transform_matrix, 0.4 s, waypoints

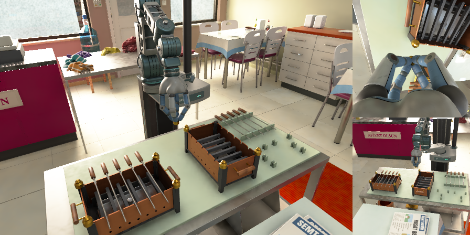R 453 -198 187, 22 -5 -98, 79 -58 21, 7, tips 0 -11 156, 15 0 158, 0 16 157, -12 0 157. Base. Camera 1156 -561 623, -78 40 -49, 48 88 -3
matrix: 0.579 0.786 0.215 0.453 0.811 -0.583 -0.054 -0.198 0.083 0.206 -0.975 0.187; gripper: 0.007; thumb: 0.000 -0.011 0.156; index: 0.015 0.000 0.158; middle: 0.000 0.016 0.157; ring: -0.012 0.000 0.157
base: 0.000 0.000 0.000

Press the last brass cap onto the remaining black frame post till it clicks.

matrix: 0.581 0.789 0.200 0.466 0.810 -0.585 -0.043 -0.077 0.083 0.187 -0.979 0.186; gripper: 0.000; thumb: 0.000 0.005 0.146; index: -0.017 0.000 0.137; middle: 0.000 -0.013 0.139; ring: 0.014 0.000 0.139
